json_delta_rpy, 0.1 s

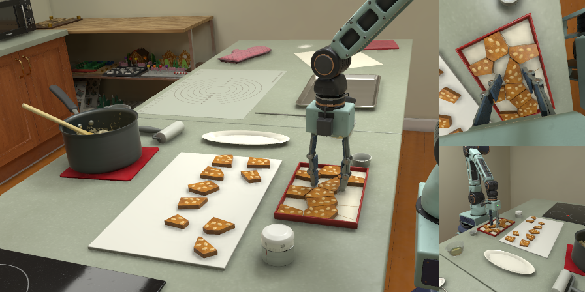R 295 -86 32, 1 0 -100, -99 12 -1, 56. Base. Camera 130 945 574, 36 -85 -39, -93 -36 -8

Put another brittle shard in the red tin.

{"arm": {"position": {"x": 0.1, "y": 0.0, "z": 6.9}}}
